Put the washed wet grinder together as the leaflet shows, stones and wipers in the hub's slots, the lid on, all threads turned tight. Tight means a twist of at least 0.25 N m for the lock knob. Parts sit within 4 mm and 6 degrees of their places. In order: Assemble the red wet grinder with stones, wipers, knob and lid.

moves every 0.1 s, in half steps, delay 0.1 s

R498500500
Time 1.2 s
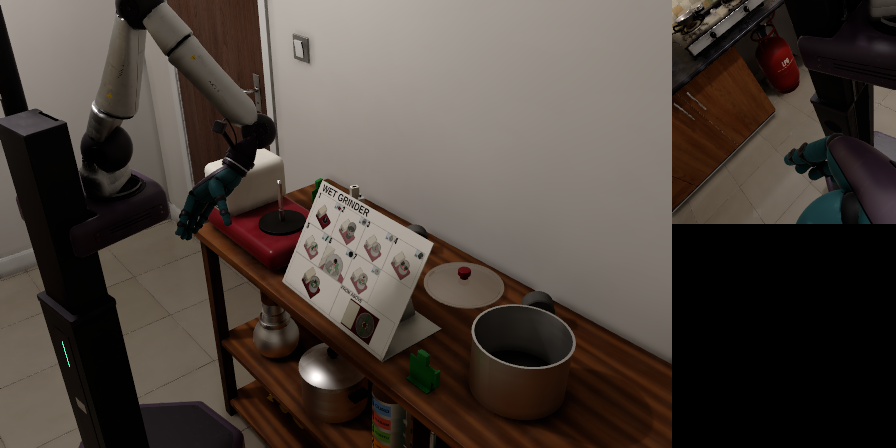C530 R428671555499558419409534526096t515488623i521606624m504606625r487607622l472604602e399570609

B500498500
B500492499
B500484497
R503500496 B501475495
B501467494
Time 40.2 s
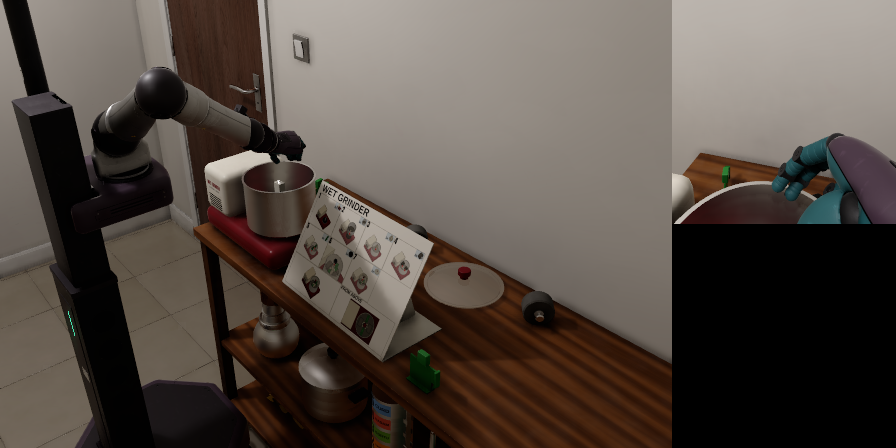C530 R462688686497582557587474542034t515522624i523571625m507571625r490540566l479539559e410608575

R532436521527544460500
R526448518521538466500
R516468512514524478500
R506486506
hold
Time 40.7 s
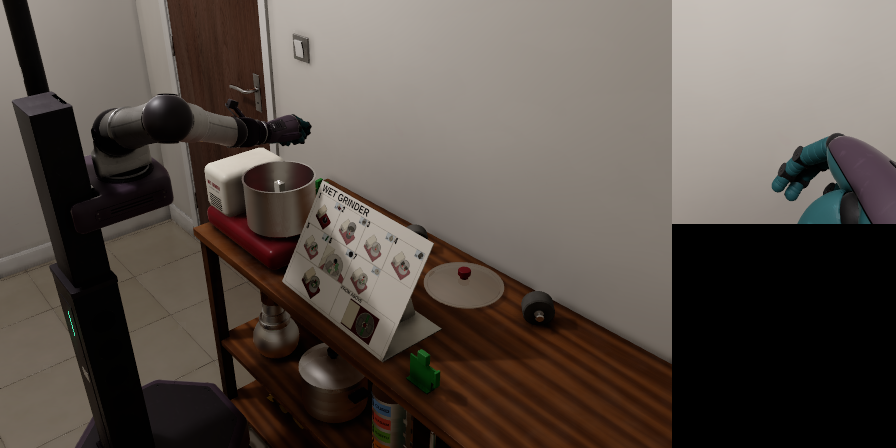C530 R468678689527571565586452517034t515522624i523571625m507571625r490540566l479539559e414619572

hold
hold
hold
Rt500497501i500505501m500502501r500500501
Rt499486502i500517502m499511502r500498512l501498506
Rt500475501i498524501m499522502r498512541l501500525
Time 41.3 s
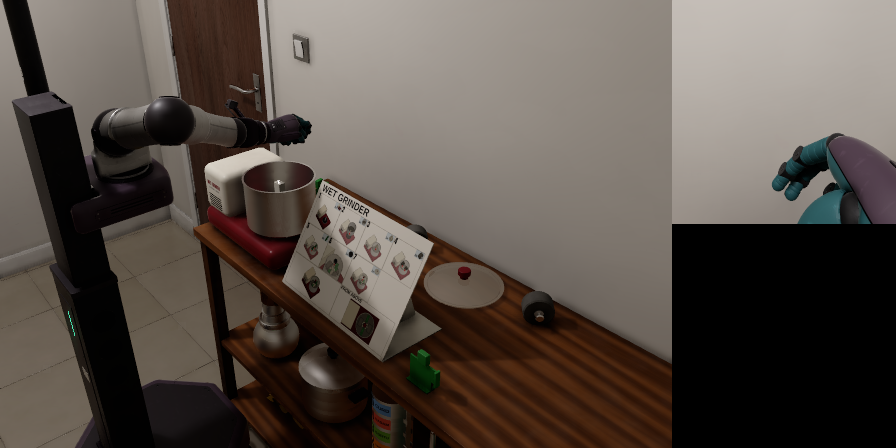C530 R468678690528571565586451517045t515517625i523578627m506575626r490539570l479539561e414619572

Rt500472498i498527498m498523501r497539552l497524545
Rt500480497m498522498r497564538l492558537
Ri499508498m499514498r500546514l493561514
Rr501523500l497535497
Rr500512498l500511495
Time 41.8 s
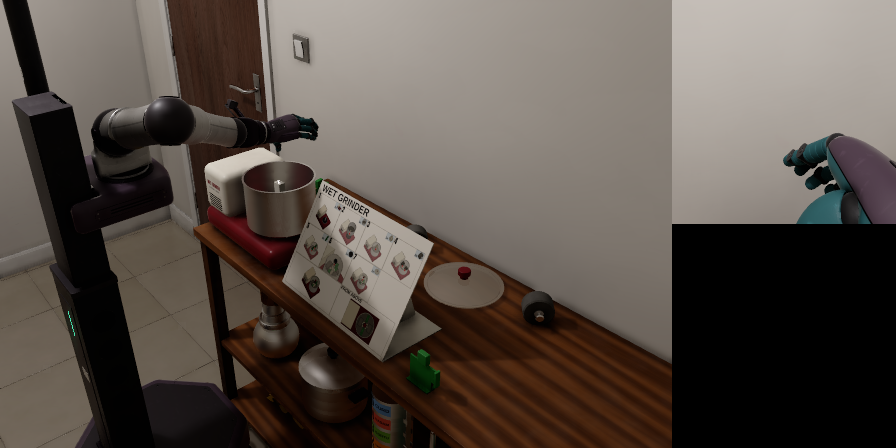C530 R468678690528571565586451517096t515488623i521605624m504606626r488598623l472599605e414619572

Rl500506497
Rl500504498 B500497500
B500491500
B499483500
B499476500
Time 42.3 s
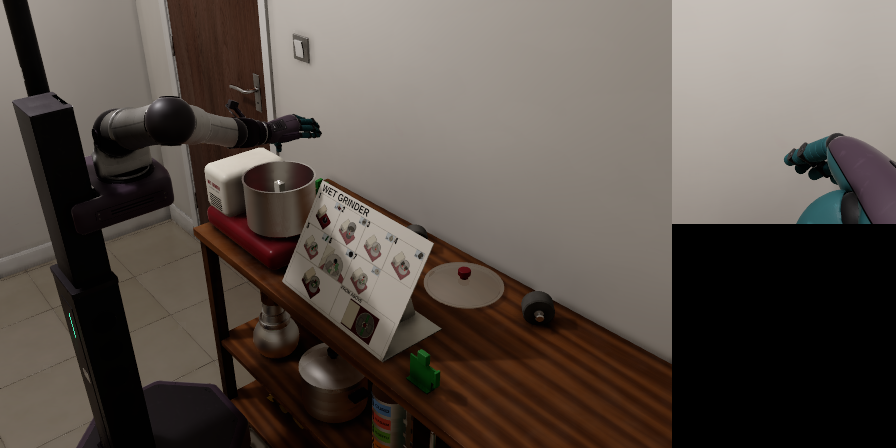C530 R470678687528571565586451517096t515488623i521605624m504606625r487607622l472604603e416619569

Rl500501500 B499470501
B499464501
B499458501
B499453500
B499448500
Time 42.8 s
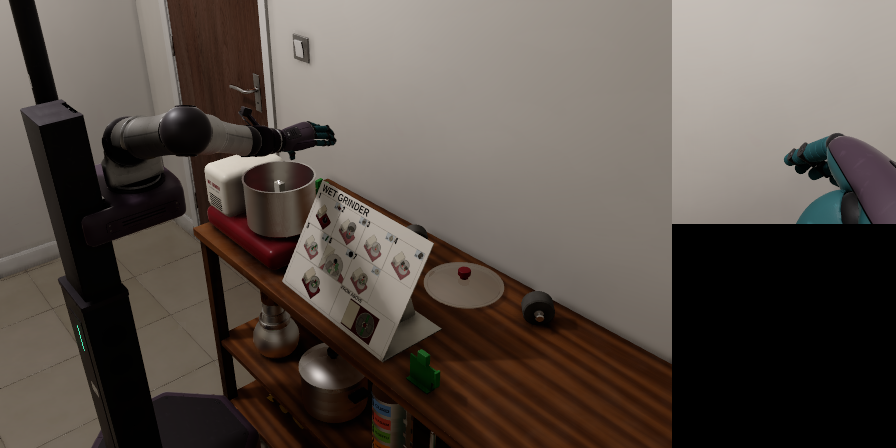C530 R482678671527571565586451517096t515488623i521605624m504606625r487607622l472603603e428619552

B498443501
B498439501
B498436501
B498433501
B498430501
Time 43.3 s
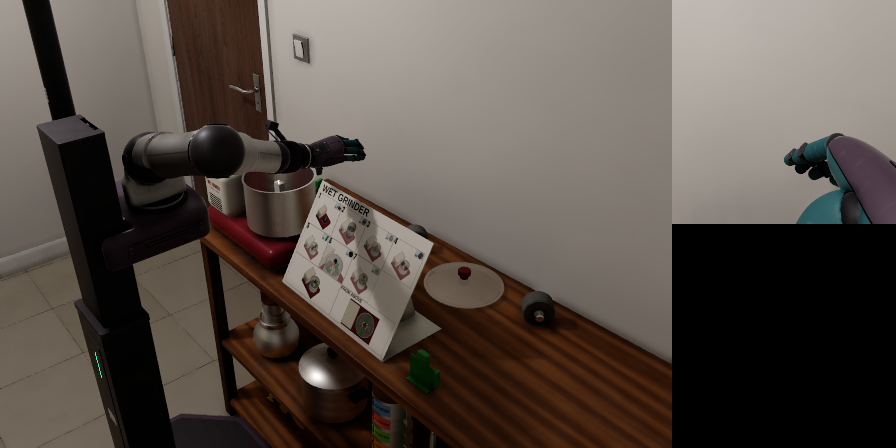C530 R502678644527571565586451517096t515488623i521605624m504606625r487607622l472603603e448619526

B498429501
B498428501
B498427501
B498427501
B498428501
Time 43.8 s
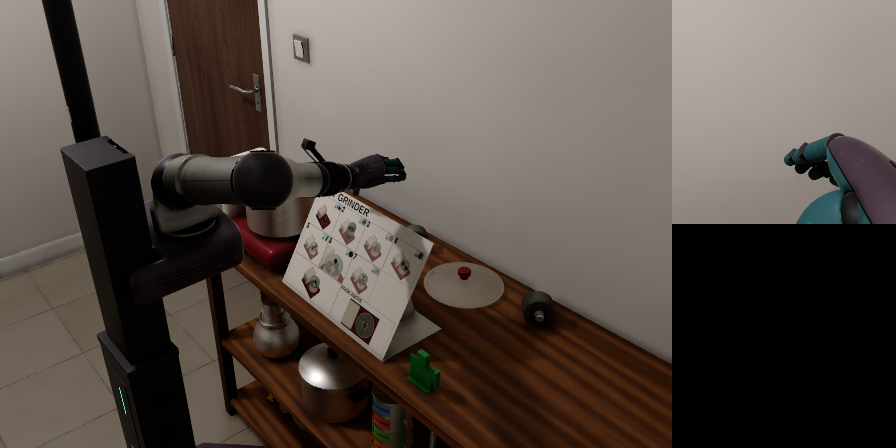C530 R525678613527571565586451518096t515488623i521605624m504606625r487607622l472603603e472619494

B498430501
B498432501
B498434501
B498437501
B498442501
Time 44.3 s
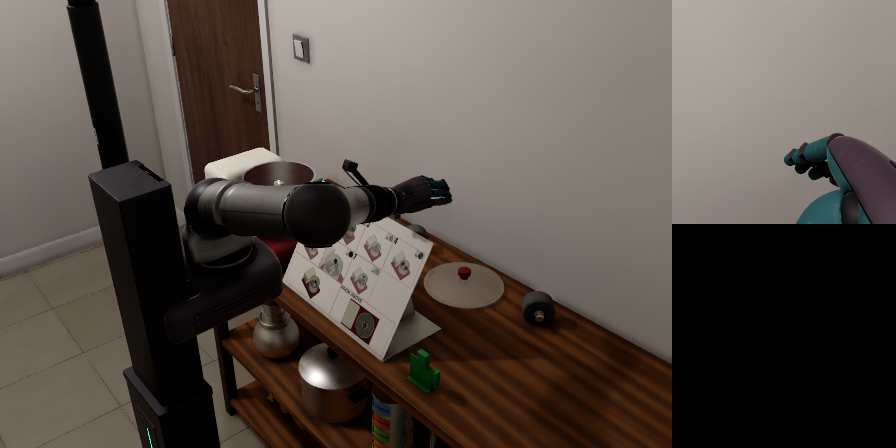C530 R547678584527571565586451518096t515488623i521605624m504606625r487607622l472603603e494619465

B499446501
B499451500
B499456500
B499462501
B499468501
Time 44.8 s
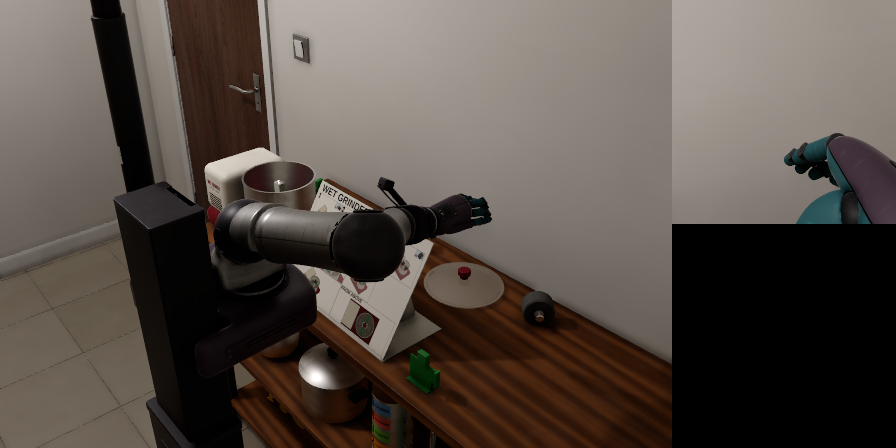C530 R563678564526571565586451518096t515488623i521605624m504606625r487607622l472603603e510619445

B499475500
B499481500
B499487500
hold
hold
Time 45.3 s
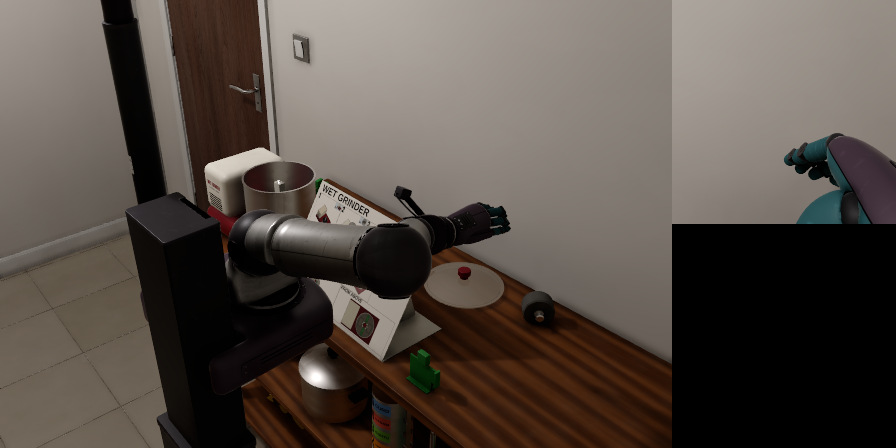C530 R568678556526571565586451518096t515488623i521605624m504606625r487607622l472603603e516619438

hold
hold
hold
hold
hold
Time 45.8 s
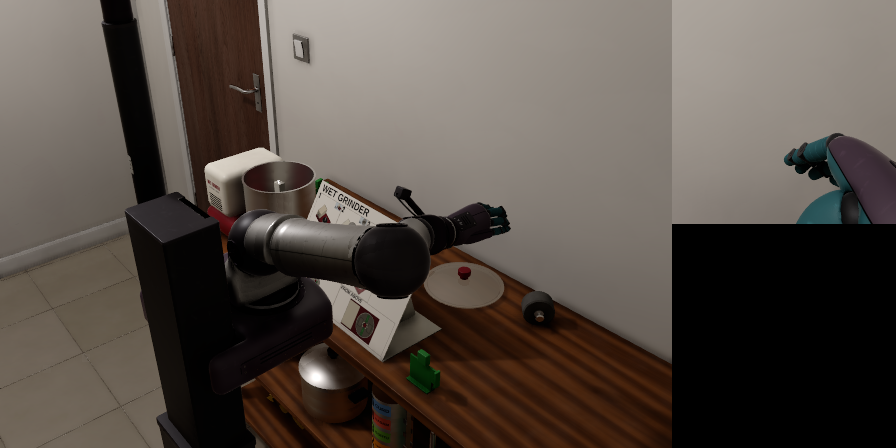C530 R568678557527571565586451518096t515488623i521605624m504606625r487607622l472603603e515619438

hold
R526524516498506506500t500504501i500496501m500495500r500495500l500498501
R556550530498514512500
R580572544502518516500t500504501i500496501m500496500
R586578546504520516500t500507502i500497501m500501500r500498500e586562564
R586578546502520518500t500501500i500499500m500499500
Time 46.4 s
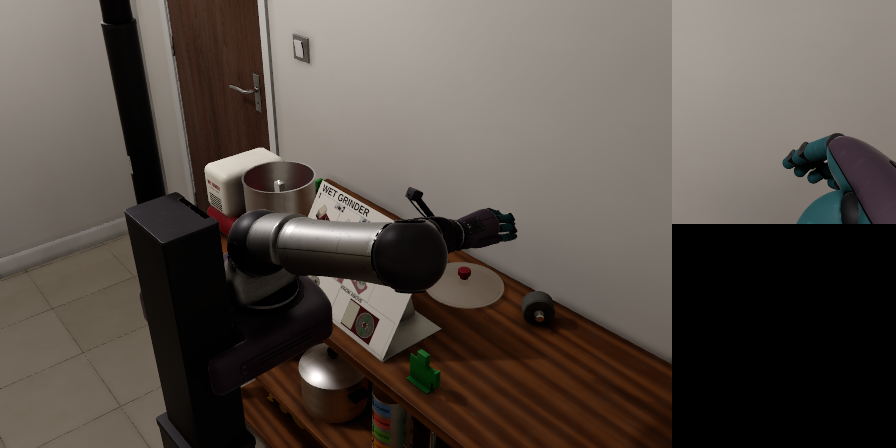C530 R577686561526572564590457512093t515492624i521601626m504601625r487602622l473599605e527625447

R584576546496520518500
R582574546490520520500
R580572544486520520500e560500608
R576566542480520522500e552486618
R574562542476520522500
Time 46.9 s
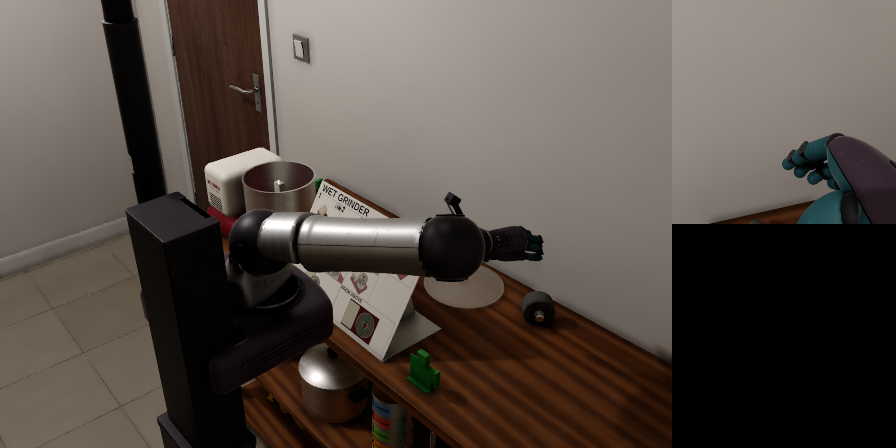C530 R595703571524579557596471500092t515493624i521600625m504601625r487601622l473599605e541628467

R572560542470520524500
R572558542466520524500e528468650
R568552540460520526500e520476658
R564546540454518526500e514496654
R556540538450516528500e510520646
